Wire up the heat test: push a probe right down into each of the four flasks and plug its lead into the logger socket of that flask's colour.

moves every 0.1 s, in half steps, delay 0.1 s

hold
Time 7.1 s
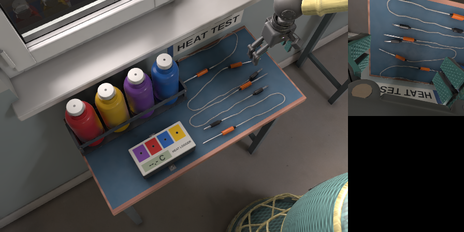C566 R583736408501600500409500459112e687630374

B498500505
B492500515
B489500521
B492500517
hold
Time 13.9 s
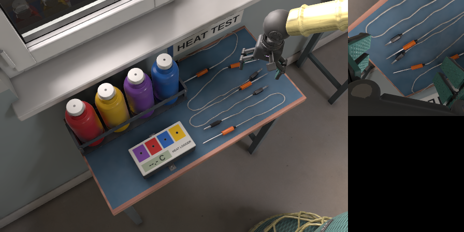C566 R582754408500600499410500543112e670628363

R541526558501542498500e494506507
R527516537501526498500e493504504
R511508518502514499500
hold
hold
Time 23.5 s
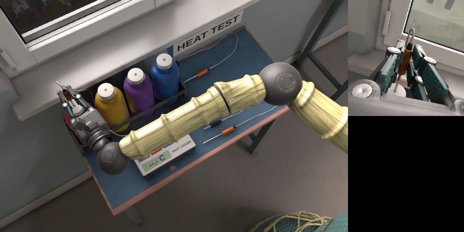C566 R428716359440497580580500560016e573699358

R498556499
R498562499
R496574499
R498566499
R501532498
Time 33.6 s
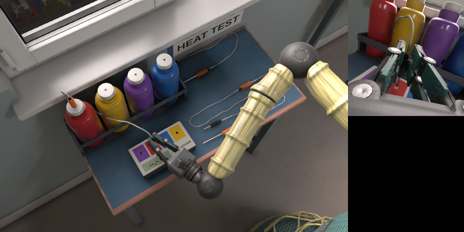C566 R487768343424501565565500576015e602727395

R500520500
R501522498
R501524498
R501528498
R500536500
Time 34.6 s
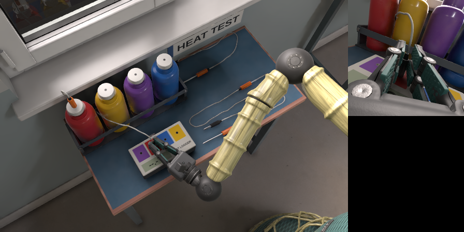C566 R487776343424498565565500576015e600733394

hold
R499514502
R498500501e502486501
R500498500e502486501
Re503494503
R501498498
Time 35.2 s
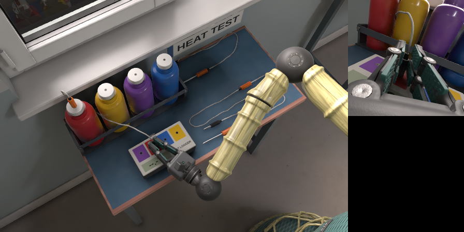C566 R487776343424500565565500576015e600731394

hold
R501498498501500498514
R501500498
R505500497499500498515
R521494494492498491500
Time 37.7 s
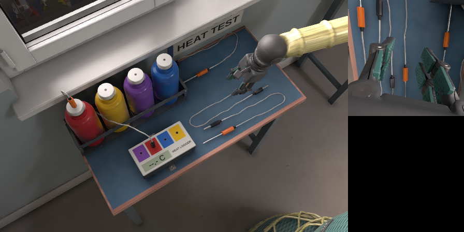C566 R564765398478598502468491594049e696703414

R570534552501472467500
R551532538503480476500
R534526525503488484500
R518516511
R505506504501498496500
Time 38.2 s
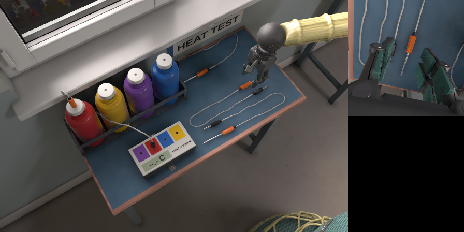C566 R579773408499600500449500586049e699705414

hold
hold
R489520501500502500481
R480542503
R476560505
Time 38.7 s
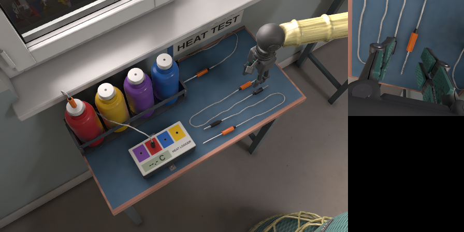C566 R578776409500600500449500586040e696706414

R480568505
R487558500e483526508
R492542500
R496528501
R500522500
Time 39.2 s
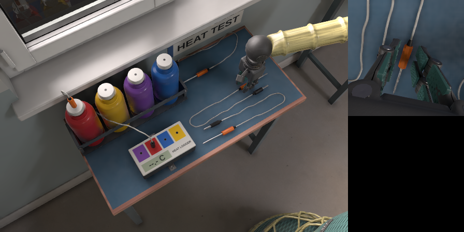C566 R574791410500600500449500586030e691711416

R500512500
hold
hold
R499498498500500500470
hold
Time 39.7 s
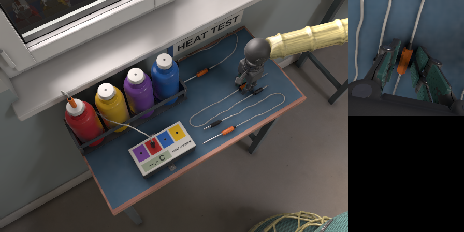C566 R574793410500600500449500586028e691711416

hold
hold
hold
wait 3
R497474497499502502500
R490446493496506505500
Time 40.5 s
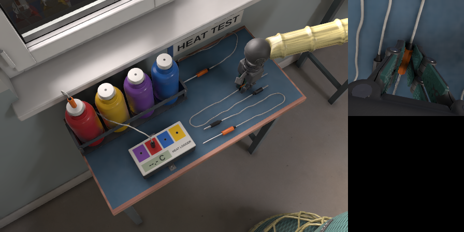C566 R573793410500600500449500586016e692711416

R476422483495512511500
R460410472491520516500
R448404464490526520500e499478496
R441406460491530522500e493478496
R439410457493532525500e489476495
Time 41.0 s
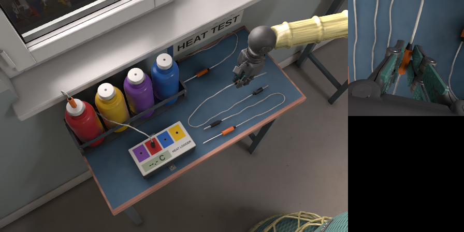C566 R564770403486599495465500594016e691704414

R436412456495534526500
R434416456496534528500
R436420456497534526500
R434422456499534527500
R432424455500532527500
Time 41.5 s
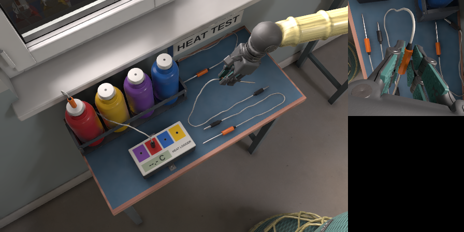C566 R546746391461592499498500600016e686694412

R428426454502532528500
R425426455504532528500e453456484
R422426454508532529500e445454482
R418428453509532532500
R416428453510530530500
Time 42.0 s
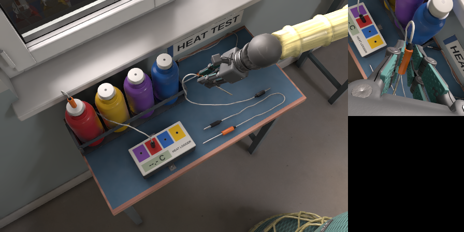C566 R525726378441579518528499596016e671680407

R414432452513528529500
R411434453516528530500
R410438453518528530500e399454454
R408440452518526530500
R403442453521524529500
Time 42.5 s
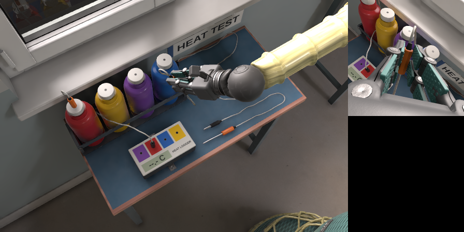C566 R502708365430557544553499585016e645666394

R400446456523524528500
R399452462523524528500
R397464476525524528500
R394474492528526527500
R392494512528524525500
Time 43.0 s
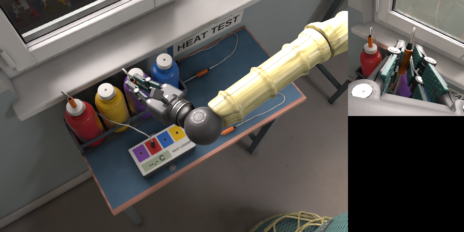C566 R474695356432527568571500571016e613660373

R398514535527522520500
R419532556522518517500
R441542560518512511500
R464536552511506505500
R481526538506504502500
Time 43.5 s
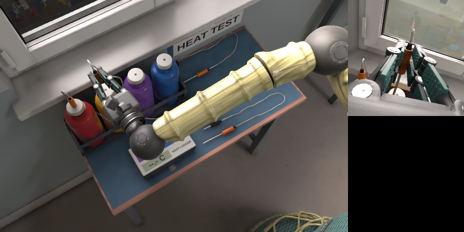C566 R451701366442502581581500558016e592671363

R492514519
R498506506
hold
hold
hold
hold
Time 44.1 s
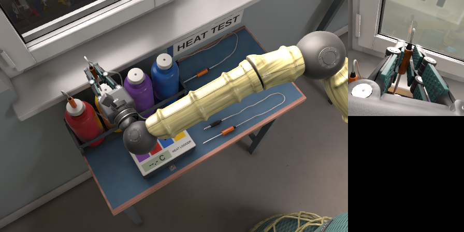C566 R449703370443501582582499557016e591672364

R508500507501500502500
R515502513
R513502512
R507500506
R502504501
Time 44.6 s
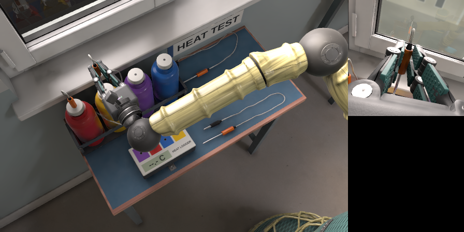C566 R451704372443500582582500557016e593672366

R502510501
R500516506
R498518508
R498520501
R501526498
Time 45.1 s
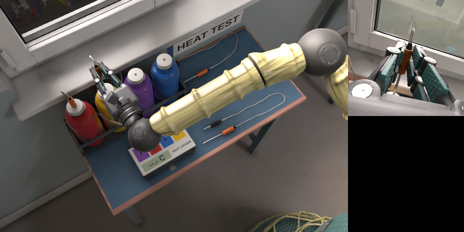C566 R451708373443500582582500557016e592674366

R500536500
R500542500
R500552500
R498562499
R498562501
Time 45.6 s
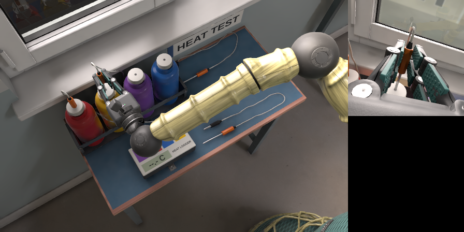C566 R452718373443498582582500557017e590679367

R498562501
R498558501
R498550501
R498540501
R498536501
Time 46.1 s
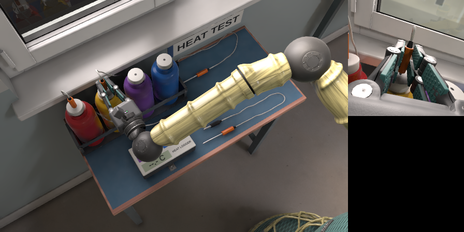C566 R452728373443497582582500557016e587684368

hold
hold
R498514501
R498508501495500496513
R498506501
hold
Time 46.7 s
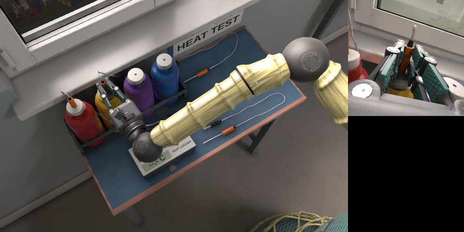C566 R451729373443499582582500557029e587685369

hold
R501498496
R514494481495500496500
R528490462490496491503
R541492452482490484500e539462517
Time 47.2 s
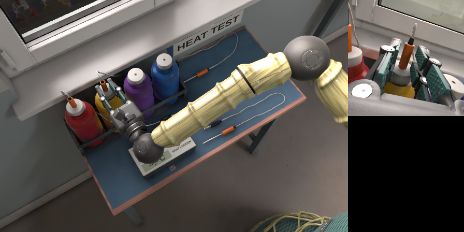C566 R454728369442505581581499558032e590682369

R549502454473484478504
R547510468472478473500
R542520483475474470503
R535526494478470467500
R532528499481470463504
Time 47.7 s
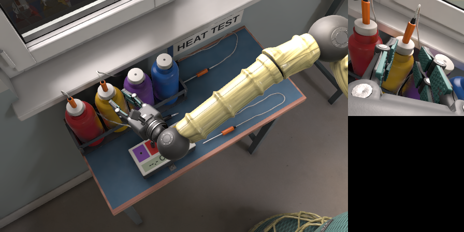C566 R467732361432538563566494575040e606675381

R530530503485468464500
R529532506489468466500
R531534507492468464500
R532534505494468463505
R532534505496466463500
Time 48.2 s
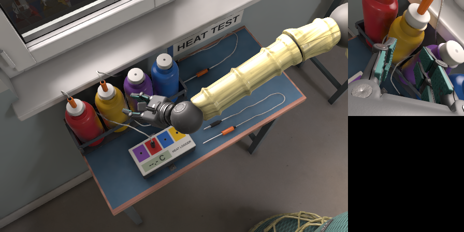C566 R475741362435566539537483591049e619674389

R534534504498466464500
R536536504498466464500
R537538502498466464500
R539540501500466465500
R542540500500466465500
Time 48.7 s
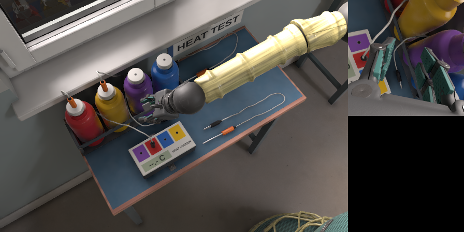C566 R486751363451585519499478597049e624678393

R544542500500468465500
R543544502500468463500e494534513
R540548507500468463500e486536511
R537552515502468463500
R528552527506470466500
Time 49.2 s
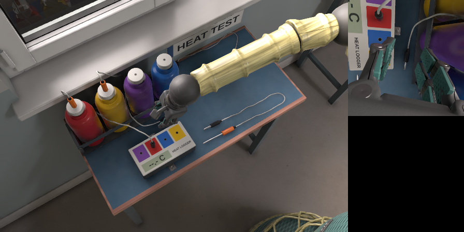C566 R497764365478597509463483591049e622686396

R520552533506474471500
R506542535504482478500
R500530529504490487500
R499514516504496495500
hold
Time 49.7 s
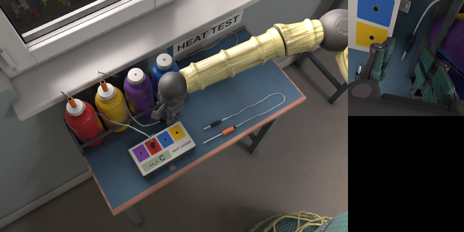C566 R499774373494599510447488584049e617691396

hold
R498500499500500500500
hold
R500500500500500500478
hold
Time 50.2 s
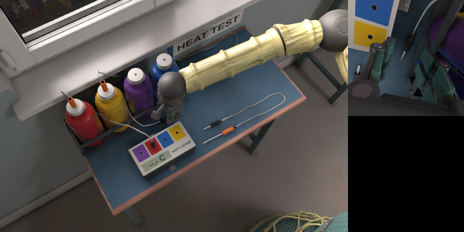C566 R499774373494599510447488584047e617691396

hold
hold
R498502499
R492518500502502501500
R485540500505504504500
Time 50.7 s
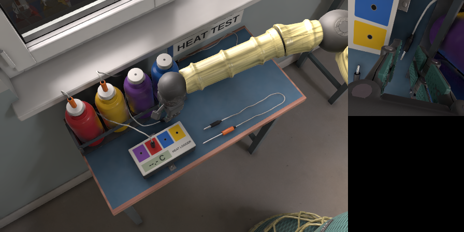C566 R498775373494599511447487584027e616692395

R480558503505504504500
R482566505505502504500
R488556507503502503500
R493540504
R497526503
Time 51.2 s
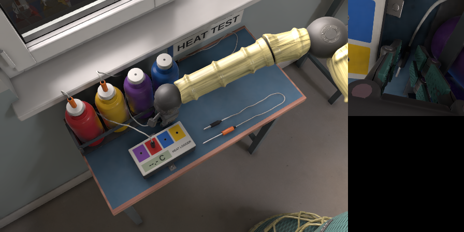C566 R494790374491599514450483585027e611698395

R499520502
R499512502
hold
hold
R501498498500500500474
hold
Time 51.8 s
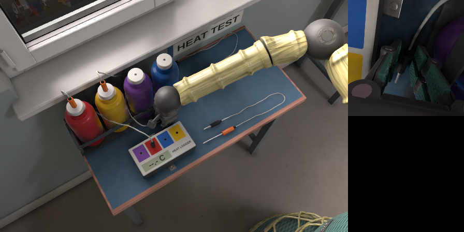C566 R494793374491599515450483585027e610700395

hold
hold
hold
hold
R501476498499502504500
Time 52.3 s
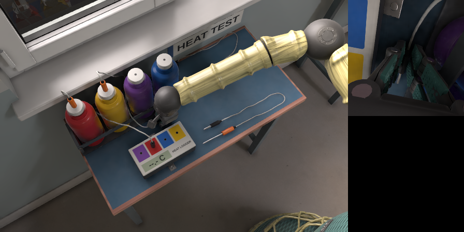C566 R494793374491599515450483585015e610700395

R501450496497504510500
R502430492492512521500
R505424489489518530500
R506428485489522538500
R506440485490526541500
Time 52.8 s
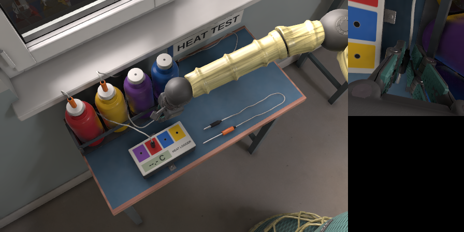C566 R495776372471595510465479592015e624692400

R506450485491526539500
R506456485493526540500
R509462484495526540500e552490515
R509464484497528539500e544498515
R509468482497528539500
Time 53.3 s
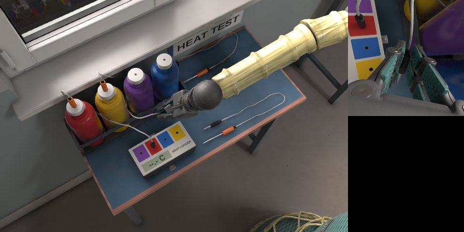C566 R497764368441579516498478598015e639688404

R510472480497528539500
R511474478497528539500
R513478477499530539500
R516484475501530540500
R517488472503530540500
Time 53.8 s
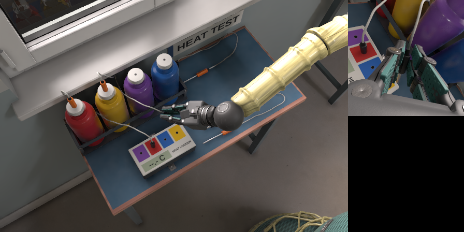C566 R501757361423554534531486594015e642695408

R518496468505528541500
R521504464507528540500
R523514463509528540500
R521522464514528539500
R516530475517526534500
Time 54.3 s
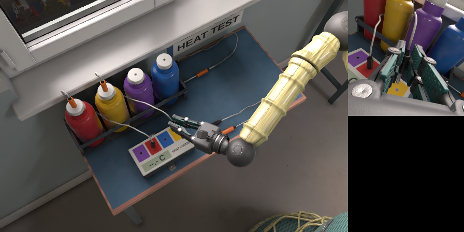C566 R507758352420520556557498582015e628711407

R508538488519524528500
R501538502515518519500
R497534510511512512500
R496520507
hold
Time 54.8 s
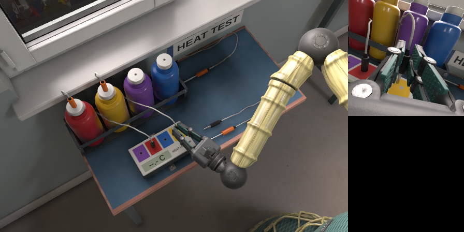C566 R508766352426500568568500574015e616721403

hold
hold
R505504510500502500500
R508506515
R508504515
R505502510
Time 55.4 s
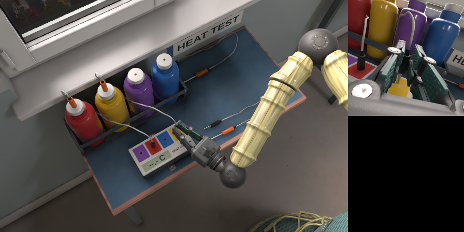C566 R509767354427500568568500573015e618721404

R501506502
R500510500
R498516501
R497518503
R499520502
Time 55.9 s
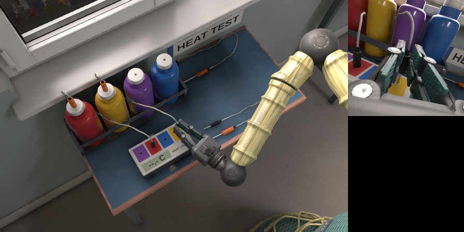C566 R509770355427501568568500573015e618723404

R500526500
R500528500
R500530500
R499536502
R499540502
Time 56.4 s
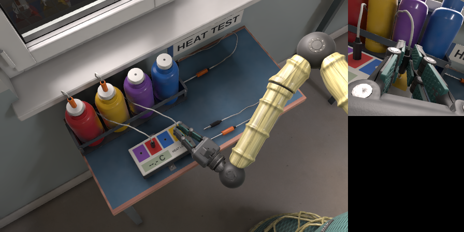C566 R509775355427498568568500573015e617727404

R498546501
R497548503
R497538503
hold
hold
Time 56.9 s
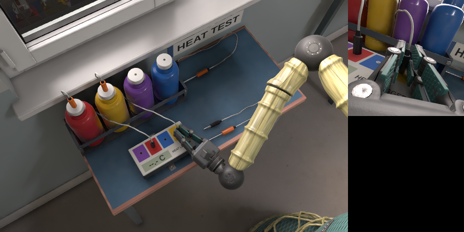C566 R509778355427497568568500573015e616729404

R497516503
R497500503
R497498503
hold
hold
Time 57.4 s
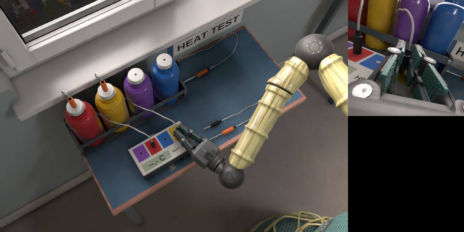C566 R509777355427499568568500573015e617728404

R499500502499500498514
R502500499499500498515
R518490489493504494500
R538476478487510488505
R548462485482522484500
